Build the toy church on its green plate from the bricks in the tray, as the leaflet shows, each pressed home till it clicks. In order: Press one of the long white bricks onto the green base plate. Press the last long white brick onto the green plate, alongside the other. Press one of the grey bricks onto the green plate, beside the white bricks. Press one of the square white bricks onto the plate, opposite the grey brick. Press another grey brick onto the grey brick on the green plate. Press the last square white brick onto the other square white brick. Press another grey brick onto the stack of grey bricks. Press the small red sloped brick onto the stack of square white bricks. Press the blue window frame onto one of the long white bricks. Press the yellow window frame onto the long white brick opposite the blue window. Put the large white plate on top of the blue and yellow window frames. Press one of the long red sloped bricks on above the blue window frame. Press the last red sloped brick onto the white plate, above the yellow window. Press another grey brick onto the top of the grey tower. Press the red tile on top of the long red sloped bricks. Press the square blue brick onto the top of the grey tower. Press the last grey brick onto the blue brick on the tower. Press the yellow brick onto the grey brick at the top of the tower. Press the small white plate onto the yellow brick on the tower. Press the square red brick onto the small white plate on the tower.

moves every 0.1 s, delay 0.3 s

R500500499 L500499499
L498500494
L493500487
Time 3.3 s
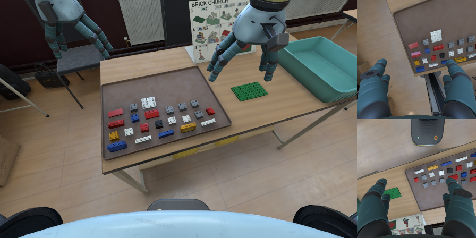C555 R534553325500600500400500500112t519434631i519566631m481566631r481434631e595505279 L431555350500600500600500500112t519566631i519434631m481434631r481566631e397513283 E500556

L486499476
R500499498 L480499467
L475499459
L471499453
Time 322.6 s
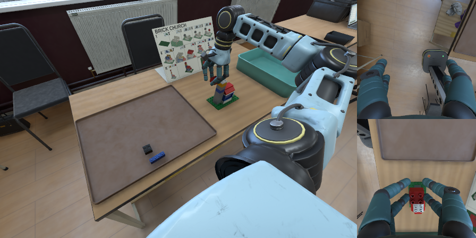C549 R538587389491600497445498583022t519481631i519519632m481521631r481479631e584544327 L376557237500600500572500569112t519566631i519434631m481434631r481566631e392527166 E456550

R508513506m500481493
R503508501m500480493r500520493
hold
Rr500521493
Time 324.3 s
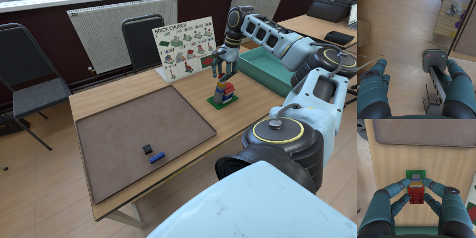C549 R546590395492600498444498583022t519481631i519519632m481521632r481479632e583545328 L376557237500600500572500569112t519566631i519434631m481434631r481566631e392527166 E456550

R501502499m500475490r500525490
R500502499
Rm500475489
Rm500474489r500526489
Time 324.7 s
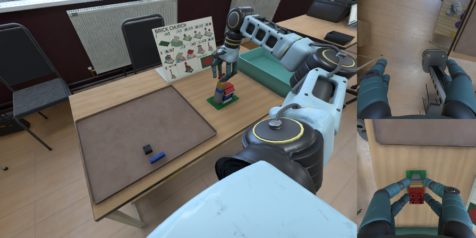C549 R546591395492600497445499583022t519481631i519519632m481521632r481479631e583545328 L376557237500600500572500569112t519566631i519434631m481434631r481566631e392527166 E456550

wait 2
R501502499
R501504499m500473489r500527489
R501506499m500473488r500527488
R500507499
R500509499m500472488
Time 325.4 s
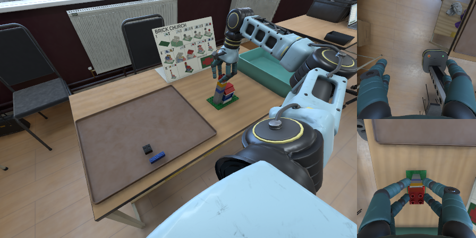C549 R547592395493600497445499583022t519481631i519519632m481521632r481479631e583545328 L376557237500600500572500569112t519566631i519434631m481434631r481566631e393527167 E456550

R500510499
R501510500m500471488r500527489
Rm500470487r500527489
hold
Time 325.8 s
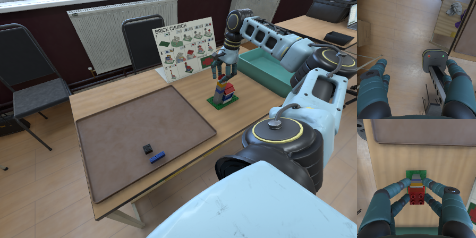C549 R547592395493600498445498583022t519481631i519519632m481521631r481480631e583545329 L376557237500600500572500569112t519566631i519434631m481434631r481566631e393528167 E456550

hold
R500503499t500494500i500506500m500475489r500522491
Rt500482500i500518499m500487493r500509495
R500502500t500475500i500525499m500499497r500496499
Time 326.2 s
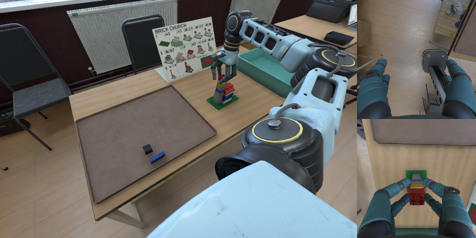C549 R547593395493600497445498583022t519481631i519519632m481522631r481480631e583545328 L376557237500600500572500569112t519566631i519434631m481434631r481566631e393527167 E456550

R500501499m500503498r500492499
Rm500507500r500488501
Rm500511501r500485501
Rm500517502r500483501
